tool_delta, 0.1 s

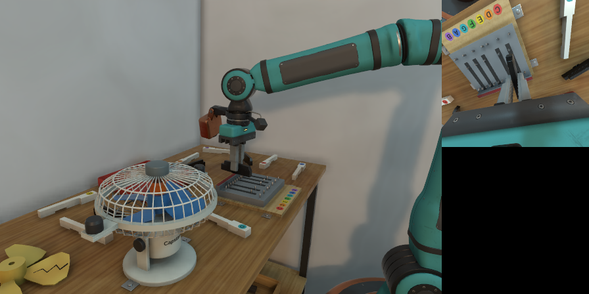R 51 274 798, 0 100 0, -62 0 -78, 11. Camera 373, 1 27 96, 100 -2 0

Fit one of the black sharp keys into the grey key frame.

R516502504500500483489
